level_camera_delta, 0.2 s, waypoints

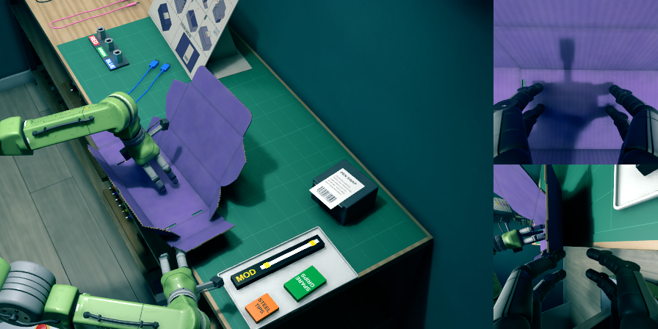R -151 1203 795, -15 49 86, 29 85 -43, 31, tips 18 -23 146, 18 24 146, -18 23 146, -18 -24 146. L -228 1210 1100, 26 95 17, 55 0 -83, 101, tips 18 58 147, 18 -58 147, -18 -59 147, -18 58 147. Base. Camera 2033, 0 73 68, 100 0 0

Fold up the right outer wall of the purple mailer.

R501474517483489498502t500499500i500500500m500500500r500500500 L498517500500501500501t500500500i500500500m500510502r500497501 B500500500
